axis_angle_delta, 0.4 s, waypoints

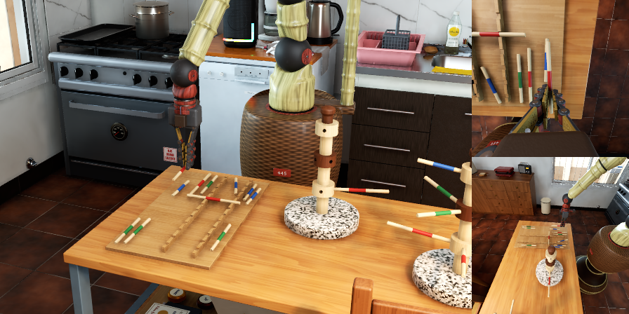R 452 -259 71, 1 0 -100, -4 -100 0, 8. Base. Camera 2093 286 795, -90 -21 -38, -23 97 0

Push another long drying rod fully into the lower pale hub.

position: 5.1 5.7 1.8; rotation: -0.02 0.05 1.00 25.2; gripper: 0.0
base: 0.0 0.0 0.0
